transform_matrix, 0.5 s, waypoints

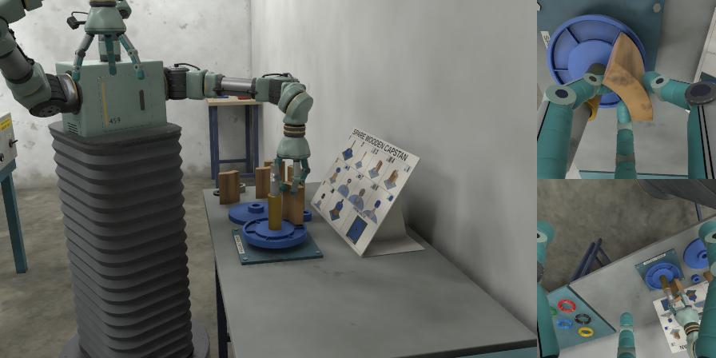R 351 -157 486, 0 0 -100, 0 100 0, 142, tips 0 -82 147, 71 41 147, -71 41 147. L 561 250 156, -1 -4 -100, 2 100 -4, 28, tips 0 26 147, 17 -11 146, -16 -12 147. Base. Camera 1492 -688 599, -70 64 -30, 67 74 0
right matrix: -1.000 0.001 -0.003 0.351 0.001 1.000 0.001 -0.157 0.003 0.001 -1.000 0.486; gripper: 0.142; thumb: 0.000 -0.082 0.147; index: 0.071 0.041 0.147; middle: -0.071 0.041 0.147
left matrix: -1.000 0.021 -0.012 0.561 0.021 0.999 -0.038 0.250 0.011 -0.038 -0.999 0.156; gripper: 0.028; thumb: 0.000 0.026 0.147; index: 0.017 -0.011 0.146; middle: -0.016 -0.012 0.147
base: 0.000 0.000 0.000

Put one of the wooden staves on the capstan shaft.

right matrix: -1.000 0.001 -0.003 0.350 0.001 1.000 0.001 -0.156 0.003 0.001 -1.000 0.486
left matrix: -1.000 0.022 0.004 0.560 0.022 0.999 -0.037 0.248 -0.005 -0.037 -0.999 0.149; gripper: 0.013; thumb: 0.000 0.009 0.140; index: 0.017 0.000 0.144; middle: -0.016 0.000 0.144
